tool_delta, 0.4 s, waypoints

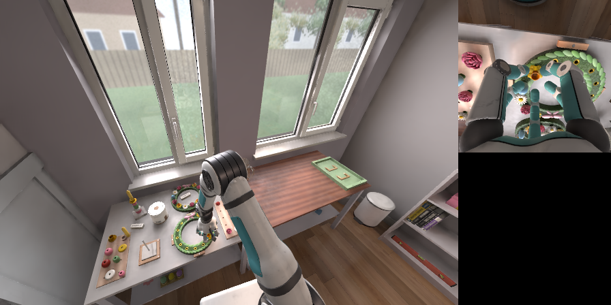R -118 892 454, 0 100 0, -90 0 44, 39, tips 0 -28 146, 27 -8 146, 16 22 146, -15 22 146, -26 -9 146. Camera 964, 0 58 82, 100 0 0

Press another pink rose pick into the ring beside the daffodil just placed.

R452451466500500475505t500498501i502499500m501502501r497503501l497500501
